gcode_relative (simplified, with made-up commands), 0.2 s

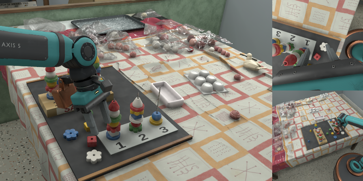R 481 137 126, 23 -26 -94, -75 -66 0, 53. Camera 337 -487 636, 31 80 -52, 94 -33 7

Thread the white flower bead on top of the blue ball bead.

G91 G1 X-11.2 Y-5.1 Z-27.5 A-0.1 B0.0 C2.2 S53.4
